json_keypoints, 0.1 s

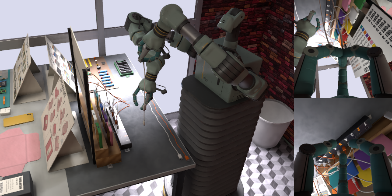R 427 -144 163, 36 8 -93, 91 19 37, 30, tips 0 -23 146, 20 11 147, -20 12 147. L 497 -24 507, 31 -35 -88, 80 60 4, 0, tips 0 7 134, 7 -4 133, -6 -4 133. Base. Camera 1034 944 1116, -41 -70 -59, -87 49 3
{"right": {"points": [383.1, -153.8, 274.2, 404.0, -149.2, 153.5, 449.3, -139.5, 172.0], "thumb": [0.0, -22.6, 146.4], "index": [20.1, 11.3, 146.7], "middle": [-20.0, 11.8, 146.7]}, "left": {"points": [459.8, 18.9, 612.5, 505.1, -17.6, 507.1, 489.1, -29.5, 506.2], "thumb": [0.0, 6.5, 133.9], "index": [7.1, -4.1, 133.4], "middle": [-6.1, -4.3, 133.3]}, "base": [0.0, 0.0, 0.000]}

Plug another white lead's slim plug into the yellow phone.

{"right": {"points": [383.0, -153.8, 274.2, 403.9, -149.2, 153.5, 449.1, -139.5, 172.0], "thumb": [0.0, -22.8, 146.4], "index": [19.5, 11.5, 146.8], "middle": [-20.3, 12.0, 146.8]}, "left": {"points": [459.9, 19.1, 612.6, 505.3, -17.3, 507.2, 488.9, -29.6, 506.3], "thumb": [0.0, -3.9, 126.0], "index": [-5.3, 3.5, 123.1], "middle": [6.0, 3.3, 123.0]}, "base": [0.0, 0.1, 0.000]}
